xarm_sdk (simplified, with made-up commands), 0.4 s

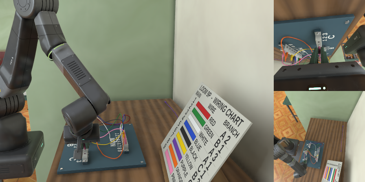R 371 -175 69, 1 67 -74, -100 1 0, 7. Base. Camera 428 -1018 479, 15 96 -25, 99 -16 -1
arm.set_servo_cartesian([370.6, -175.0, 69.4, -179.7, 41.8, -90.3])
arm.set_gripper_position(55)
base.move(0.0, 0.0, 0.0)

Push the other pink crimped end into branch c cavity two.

arm.set_servo_cartesian([370.8, -174.9, 64.2, -179.8, 41.7, -90.4])
arm.set_gripper_position(0)
base.move(-0.1, 0.2, 0.0)
